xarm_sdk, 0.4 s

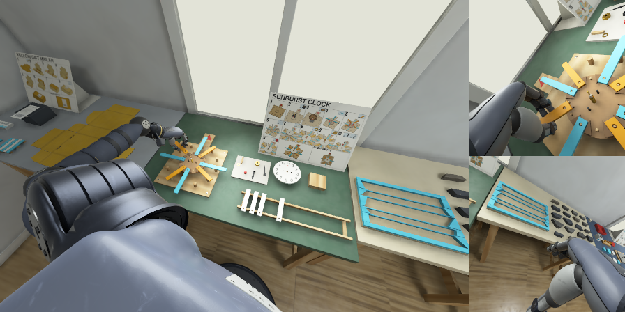R 351 -480 242, 0 0 -100, 100 0 0, 96, tips 15 -12 123, 21 106 124, 4 106 125, -13 107 122, -28 104 102. L 379 600 73, 4 -1 -100, -99 13 -5, 14, tips 14 -33 125, 24 -62 126, 6 -61 125, -10 -43 56, -22 -42 51. Base. Head 39 52. Camera 109 48 704, 48 39 -78, 63 -78 0
right.set_servo_cartesian([351.0, -480.4, 242.1, 180.0, 0.0, 90.0])
right.set_gripper_position(850)
right.move_thumb(15.0, -12.1, 123.0)
right.move_index(21.1, 105.7, 124.2)
right.move_middle(4.0, 106.4, 125.3)
right.move_ring(-12.5, 106.8, 121.6)
right.move_little(-28.2, 104.4, 102.2)
left.set_servo_cartesian([378.7, 600.2, 73.3, -177.4, -0.4, -97.6])
left.set_gripper_position(123)
left.move_thumb(14.1, -32.7, 125.0)
left.move_index(23.6, -61.8, 125.5)
left.move_middle(5.9, -61.2, 125.1)
left.move_ring(-10.2, -42.9, 56.1)
left.move_little(-21.7, -41.5, 51.2)
base.move(0.0, 0.0, 0.0)
head.move(39.1, 51.5)

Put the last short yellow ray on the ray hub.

right.set_servo_cartesian([351.1, -480.8, 241.8, 180.0, 0.0, 90.0])
right.move_thumb(14.9, -12.0, 123.1)
right.move_index(21.1, 105.6, 124.2)
right.move_middle(3.9, 106.3, 125.3)
right.move_ring(-12.6, 106.7, 121.6)
right.move_little(-28.2, 104.3, 102.2)
left.set_servo_cartesian([378.8, 602.6, 55.0, -177.4, 0.0, -97.6])
left.set_gripper_position(3)
left.move_thumb(15.7, -42.3, 121.7)
left.move_index(23.1, -57.5, 124.1)
left.move_middle(6.1, -56.9, 123.6)
left.move_ring(-10.4, -43.2, 56.0)
left.move_little(-21.1, -41.0, 51.5)
base.move(0.0, 0.1, 0.0)
